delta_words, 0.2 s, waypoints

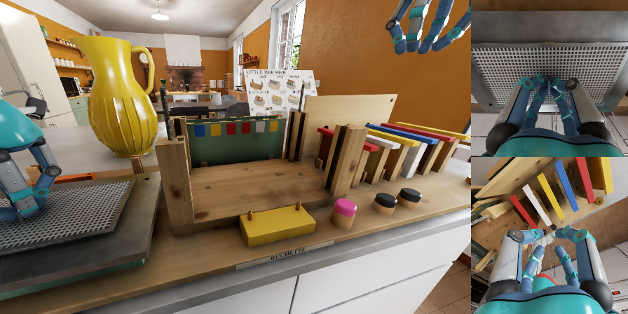R 301 -56 327, 0 100 0, 49 0 -87, 30, tips 0 -22 123, 21 0 123, 0 22 123, -21 0 123. L -264 142 168, -1 100 1, 48 0 88, 4, tips 0 8 123, 9 0 123, 0 -9 123, -8 0 123. Base. Head -17 24. Camera 208, 0 41 91, 100 0 0

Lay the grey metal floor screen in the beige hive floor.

R right 0t500500500i500500500m500500500r500500500 L up 27 close 4t500489493i484500490m500516490r515500491 B500500500 E501500
